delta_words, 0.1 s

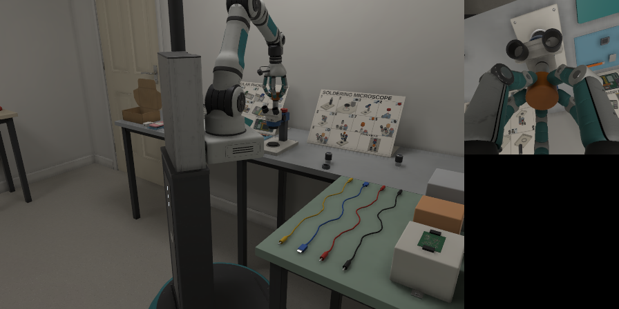R 206 299 1687, 3 100 2, 30 -3 95, 34, tips 0 -23 145, 23 -6 145, 15 21 146, -16 21 146, -24 -7 146. Base. Camera 1336, -1 34 94, 100 2 0

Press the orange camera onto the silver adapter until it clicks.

R left 1 down 16 near 1 tipaway 0 close 15t500532478i459512466m474463464r527463463l543514464 B500500500
